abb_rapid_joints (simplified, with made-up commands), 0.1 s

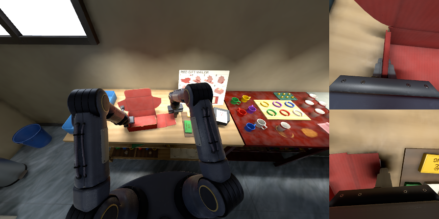R joints -14 62 -21 73 -9 49 10, 584 -184 26, 1 -9 -100, 0 -100 9, 0. L joints -19 56 -27 100 42 1 -38, 582 188 21, 47 1 -88, 1 -100 0, 9. Torso joints 511. Base. Head -9 49. Camera 49 -14 742, 65 -10 -75, -15 -99 0
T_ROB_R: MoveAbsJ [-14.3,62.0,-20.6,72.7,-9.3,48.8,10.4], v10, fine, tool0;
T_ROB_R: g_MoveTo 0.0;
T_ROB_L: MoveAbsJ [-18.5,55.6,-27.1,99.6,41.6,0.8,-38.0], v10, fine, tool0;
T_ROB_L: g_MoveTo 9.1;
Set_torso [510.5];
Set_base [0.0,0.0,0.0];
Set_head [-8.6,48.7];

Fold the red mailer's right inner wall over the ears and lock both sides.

T_ROB_R: MoveAbsJ [-14.2,59.0,-18.7,72.8,-7.8,51.2,9.3], v150, fine, tool0;
T_ROB_L: MoveAbsJ [-13.3,55.5,-21.0,100.3,39.9,-4.9,-39.9], v300, fine, tool0;
T_ROB_L: g_MoveTo 0.0;
Set_torso [509.7];
Set_base [0.0,0.1,0.0];
